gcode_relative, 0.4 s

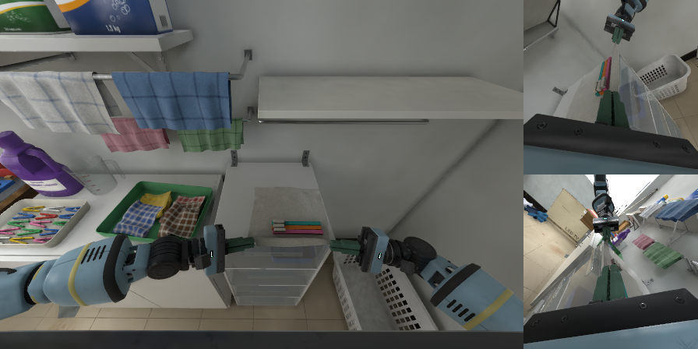R 373 -203 922, 12 99 0, 49 -6 87, 2. L 382 35 922, 30 -92 -27, -61 3 -79, 2. Base. Head 0 43. Camera 152 0 1397, 73 0 -68, 0 -100 0

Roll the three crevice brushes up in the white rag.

T1 G91 G1 X9.4 Y-0.7 Z8.9 A1.8 B13.8 C0.9 S0.0
T2 G91 G1 X8.2 Y0.0 Z8.3 A-2.2 B7.8 C0.9 S0.0
